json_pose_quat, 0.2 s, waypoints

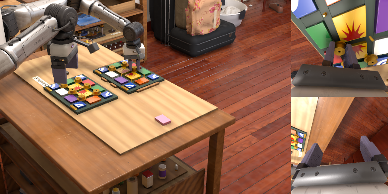R 460 -203 359, 0 0 -100, 0 -100 0, 94. L 518 494 50, 0 0 -100, -94 -35 0, 24. Base. Camera 941 -1415 991, -17 85 -49, 98 19 -1
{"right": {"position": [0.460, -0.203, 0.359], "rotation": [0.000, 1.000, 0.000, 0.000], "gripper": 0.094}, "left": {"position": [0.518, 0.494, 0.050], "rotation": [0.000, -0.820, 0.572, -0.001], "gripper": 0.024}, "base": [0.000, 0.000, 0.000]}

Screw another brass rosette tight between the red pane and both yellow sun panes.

{"left": {"position": [0.518, 0.496, 0.049], "rotation": [0.000, -0.644, 0.765, -0.001], "gripper": 0.014}}
